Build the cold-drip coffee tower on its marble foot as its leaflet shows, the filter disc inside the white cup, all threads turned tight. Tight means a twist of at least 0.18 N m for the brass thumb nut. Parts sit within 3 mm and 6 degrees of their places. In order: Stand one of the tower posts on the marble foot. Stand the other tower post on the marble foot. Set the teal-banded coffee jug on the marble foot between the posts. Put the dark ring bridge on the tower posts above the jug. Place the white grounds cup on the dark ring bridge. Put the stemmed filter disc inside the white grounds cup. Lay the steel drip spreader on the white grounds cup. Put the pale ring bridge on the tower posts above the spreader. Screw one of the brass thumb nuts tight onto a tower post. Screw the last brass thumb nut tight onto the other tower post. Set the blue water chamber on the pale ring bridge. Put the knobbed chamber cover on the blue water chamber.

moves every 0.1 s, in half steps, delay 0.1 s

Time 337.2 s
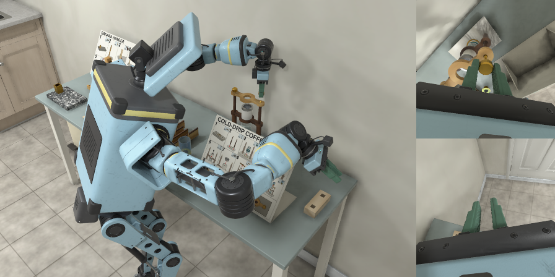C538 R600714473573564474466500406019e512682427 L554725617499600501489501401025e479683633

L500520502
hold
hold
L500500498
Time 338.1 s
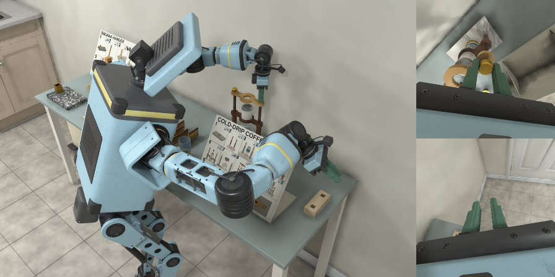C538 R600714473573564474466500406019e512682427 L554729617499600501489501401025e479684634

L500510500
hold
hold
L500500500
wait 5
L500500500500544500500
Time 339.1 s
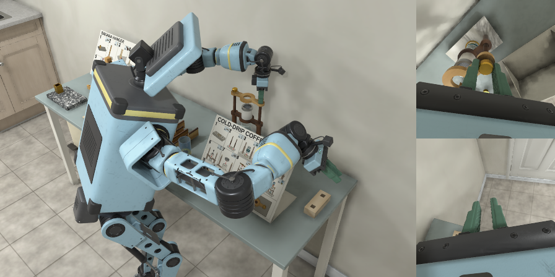C538 R600715473573564474466500406019e512682427 L554730617499600501489501401025e479685634

L500500500500586500500
L500500500500600500500
L500500500500602500500
L500500500500600500500
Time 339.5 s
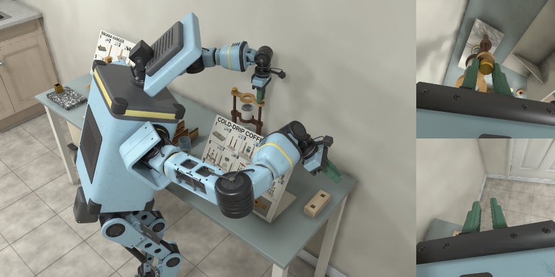C538 R600714473573564474466500406019e512682427 L554730617499600501435500424025e479685634

L500500500500600502500
L500500500500600502500
L500500500498602502500
L500500500498602502500
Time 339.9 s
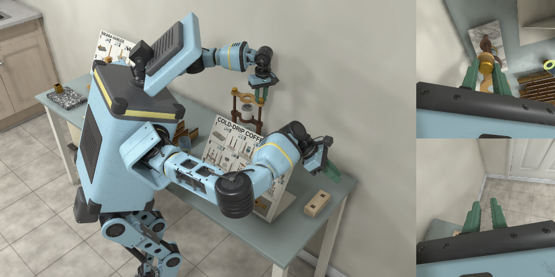C538 R600714473573564474466500406019e512682427 L554730617499600502400499490025e479685634

L498500500498602502500
L498500500500602502500
L498500500500602502500
L498500500500600502500
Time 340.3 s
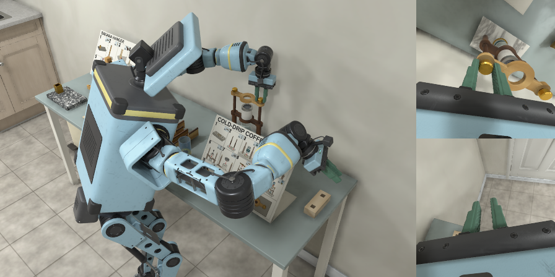C538 R600715473573564474466500406019e512682427 L554730617499600501422498562025e479686634

L498500500500602502500
L500498500500602502500
L500500500500596500510
L500500500500562500508
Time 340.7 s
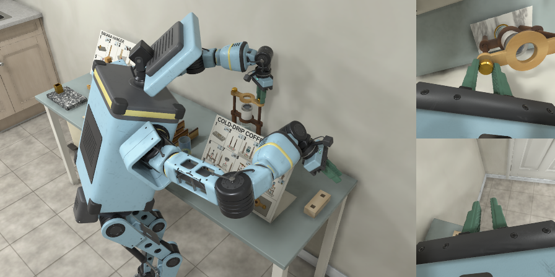C538 R600715473573564474466500406019e512682427 L554730617498600501487498599025e479686634

L498500502500518500500
L500500500500466500500
L500500500500422500500
L500500500500402500500
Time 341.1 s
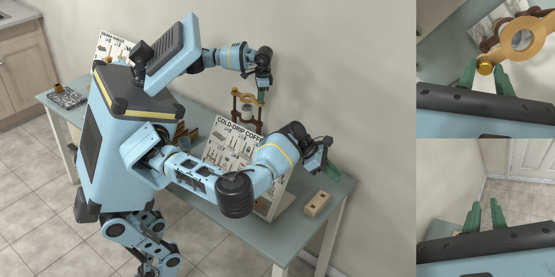C538 R600714473573564474466500406019e512682427 L554730617499600501485499599033e479686634

L500500500502398500500
L500500500502398500500
L500498500500398500500
L500498500500398498500
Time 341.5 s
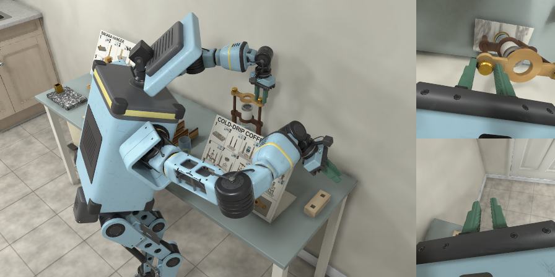C538 R600714473573564474466500406019e512682427 L554730617498600502421498561033e480686634

L500500500502398498500
L500500500500400500500
L500500500500400500500
L500500500500398500500
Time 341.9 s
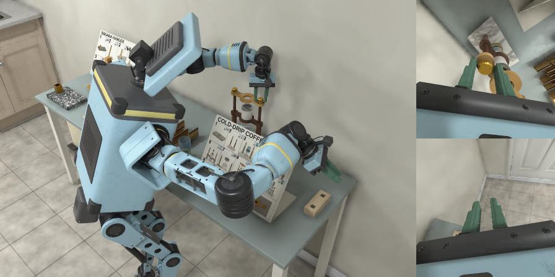C538 R600714473573564474466500406019e512682427 L554730617499600501401499489033e479686634

L500500500502398500500
L500500500502398500500
L500500498500398500500
L500500500500398498500
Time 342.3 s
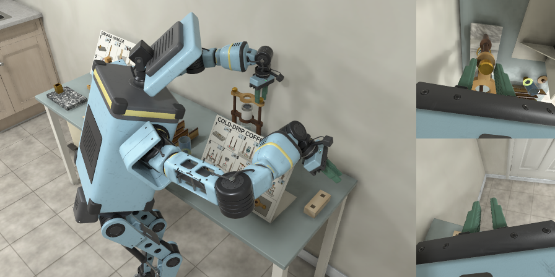C538 R600714473573564474466500406019e512682427 L554730617498600502437500422033e480685634

L500500500502406498500
L500500500500442500500
hold
hold
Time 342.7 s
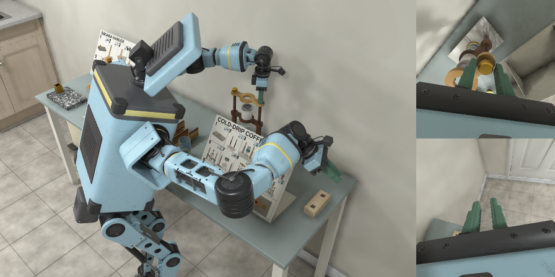C538 R600714473573564474466500406019e512682427 L554730617499600501487501401033e479685634

L500502500500500500500
hold
L500500500
hold
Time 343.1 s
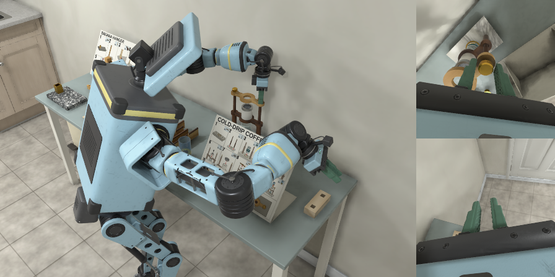C538 R600714473573564474466500406019e512682427 L554730617499600501487501401033e479686634

hold
L500500500500500500487
L500500500500498500500
L500500500500502500500
L500500500500538500500
L500500500500578500500
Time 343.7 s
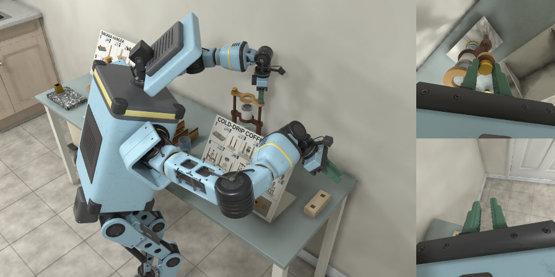C538 R600714473573564474466500406019e512682427 L554730617499600501483501401025e479685634

L500500500500598500493
L500500500500600500504
L500500500500602500500
L500500500500602502500
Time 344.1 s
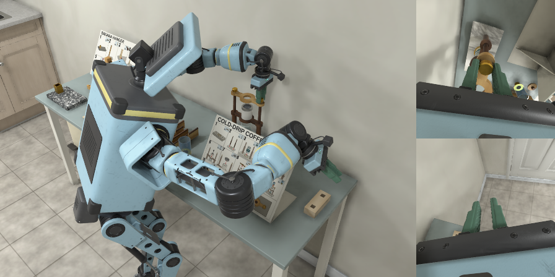C538 R600714473573564474466500406019e512682427 L554730617499600502422500437025e479686635

L500500500498602502500
L500500500498602502500
L498500500498602500500
L498500500500602500500
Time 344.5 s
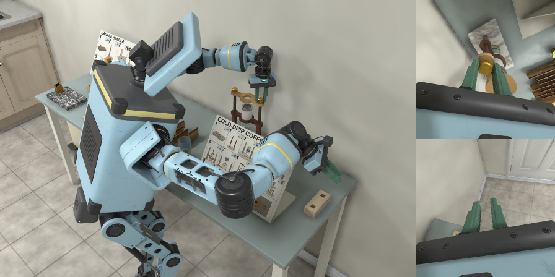C538 R600715473573564474466500406019e512682427 L554730617499600501400499509025e479686635

L500500500500602502500
L500500500500602502500
L500500500500600502500
L498500500500602500500
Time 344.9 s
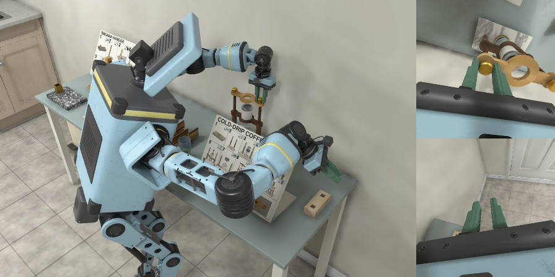C538 R600715473573564474466500406019e512682427 L554730617499600501435498576025e479686634

L498500500500602500500
L500500500500594502510
L500500500500562502508
L500498500500520500500
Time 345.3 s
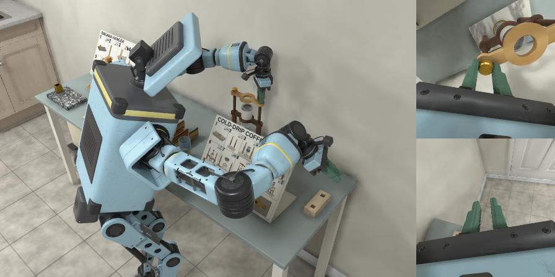C538 R600714473573564474466500406019e512682427 L554730617499600501500499600035e479686634

L500498500500466500500
L500500500500422500500
L500502500500402500500
L500500500502398500500
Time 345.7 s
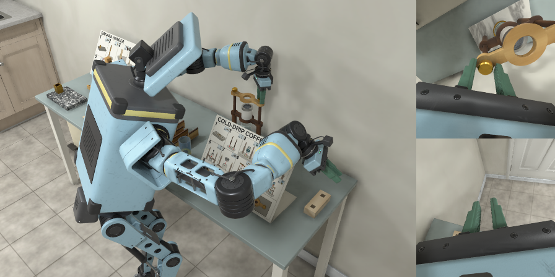C538 R600714473573564474466500406019e512682427 L554730617499600501467498594033e479686634

L500500500502398500500
L500500500500398500500
L500500500500398498500
L500500500502398498500
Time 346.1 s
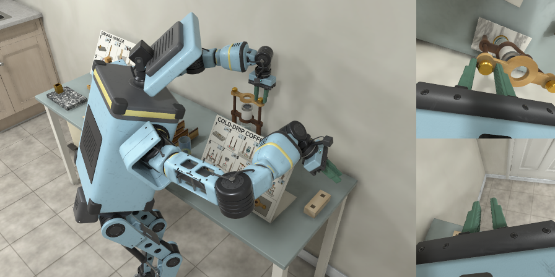C538 R600715473573564474466500406019e512682427 L554730617498600501410498544033e479686634

L500500500500400500500
L500500500500398500500
L500500500500398500500
L500500500502400500500
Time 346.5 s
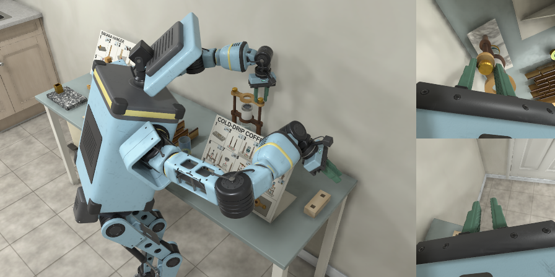C538 R600714473573564474466500406019e512682427 L554730617499600501405499469033e479686634

L500500500502398500500
L500500500500398500500
L500500500500398498500
L500500500502404498487
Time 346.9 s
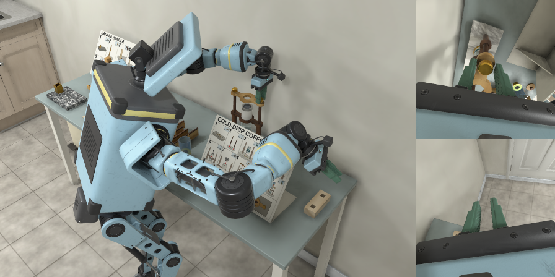C538 R600715473573564474466500406019e512682427 L554730617498600501453500412033e479686634

L500500500502438500500
L500500500500482500500
L500500500500534500500
L500500500498578500493
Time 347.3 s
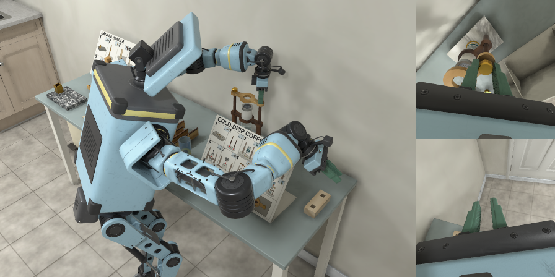C538 R600715473573564474466500406019e512682427 L554730617499600502483501401025e479686634

L500500500498598500500
L500500500500602500500
L500498500500602502500
L500498500498602502504
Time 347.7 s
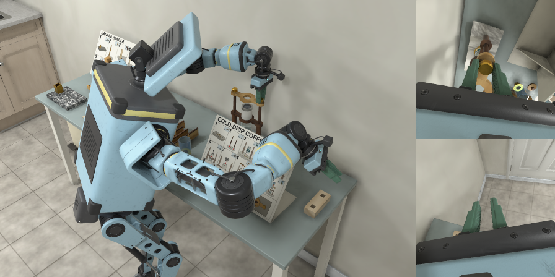C538 R600714473573564474466500406019e512682427 L554730617499600502422501438025e479686634

L500498500498602502500
L498498500498602500500
L498498498500602500500
L500498500500600502500
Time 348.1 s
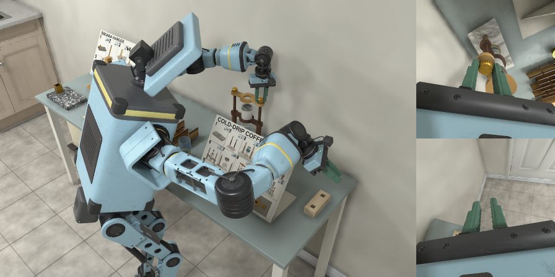C538 R600715473573564474466500406019e512682427 L554730617499600501400499510025e479686635

L500498500500600502500
L498498500500602502500
L498498500500602500500
L498498500500602502500
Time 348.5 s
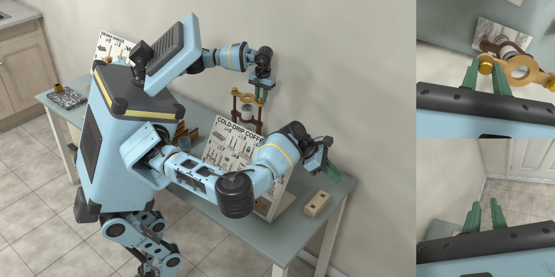C538 R600715473573564474466500406019e512682427 L554730617499600502435498576025e479686635

L500498500500602502500
L500498500500594500500
L500498500500560500500
hold
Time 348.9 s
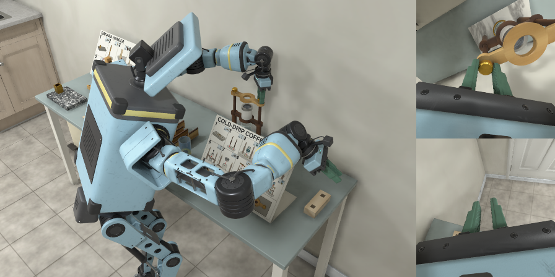C538 R600715473573564474466500406019e512682427 L554730617499600502500498600025e479686634

hold
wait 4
L498496500
hold
hold
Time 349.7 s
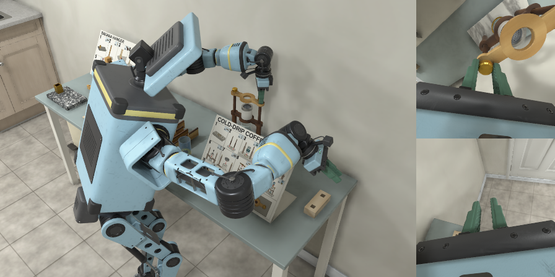C538 R600715473573564474466500406019e512682427 L554730617499600502503498600025e479686635

hold
L500498500500504500510
L500498500500500500508
L500500500500462500500
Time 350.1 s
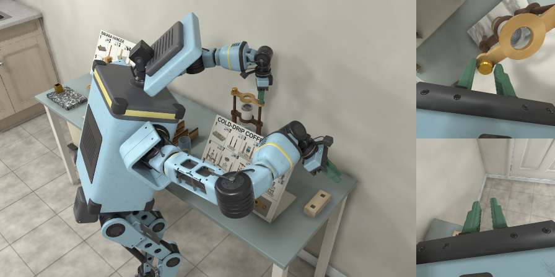C538 R600714473573564474466500406019e512682427 L554730617499600502504498600035e479686635

L500502498500422500500
L500500500500402500500
L500500500500398500500
L500500500500398500500
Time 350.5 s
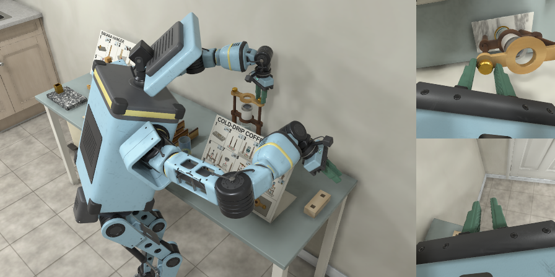C538 R600715473573564474466500406019e512682427 L554730617499600501441498581033e479686634

L500500500500400500500
L500500500500398500500
L500500500502398500500
L500500500502398500500
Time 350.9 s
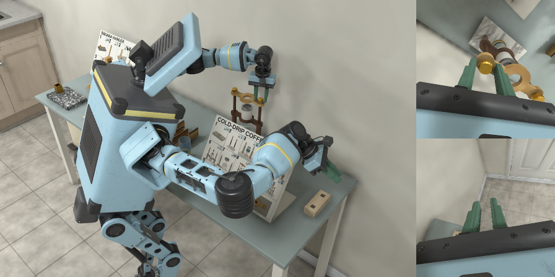C538 R600715473573564474466500406019e512682427 L554730617499600502401498517033e479686634

L500500500500400500500
L498500500500398500500
L498500500500398500500
L500500500502398498500
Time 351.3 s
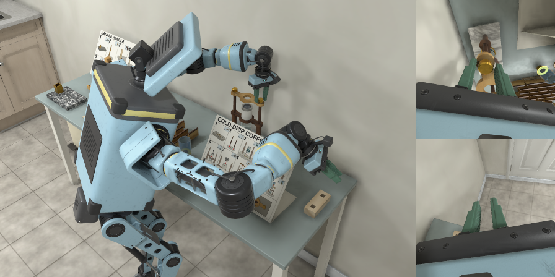C538 R600715473573564474466500406019e512682427 L553730617498600501417499444033e479686634

L502500500502398498500
L500500500500398500500
L500500500500406500500
L500500500500442500500
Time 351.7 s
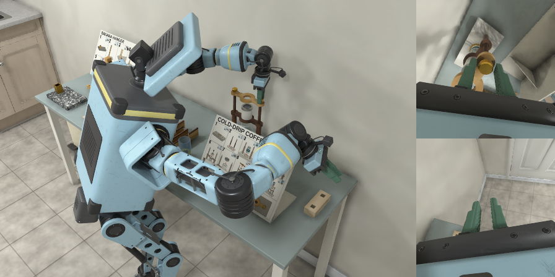C538 R600715473573564474466500406019e512682427 L554730617499600501478501403033e479686634

L500502500500478500487
L500502500500494500500
L500500500500502500500
L500500500500538500500
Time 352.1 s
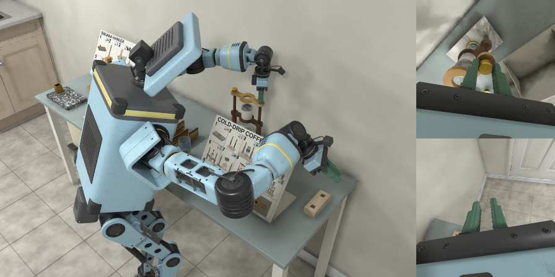C538 R600714473573564474466500406019e512682427 L554730617499600501487501401025e479686634

L500500500500580500500
L500500500500600500493
L500500500500600500500
L500500500500600500500
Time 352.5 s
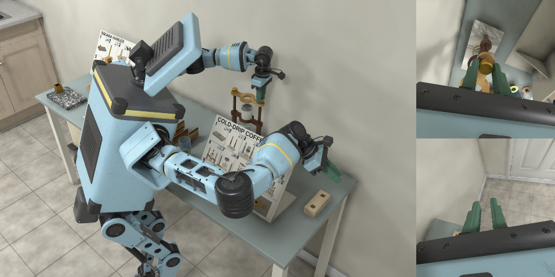C538 R600715473573564474466500406019e512682427 L554730617499600502428501430025e479686635

L500500500498602502500
L500500500498602502504
L500500500500602502500
L498500500500602500500
